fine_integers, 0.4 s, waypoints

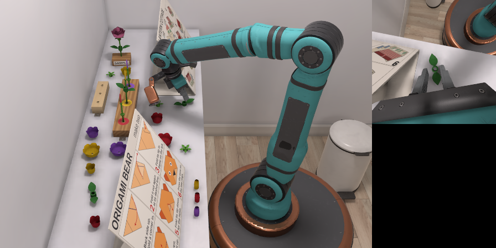R 425 -241 53, -30 -17 -94, -50 87 0, 29. Base. Camera 296 1019 1048, 7 -74 -67, -100 -10 0
42494,-24080,5339,7236,-27066,1270,2886,0,0,0

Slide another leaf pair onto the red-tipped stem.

42566,-24118,1909,6858,-27149,1196,2886,-3,10,2
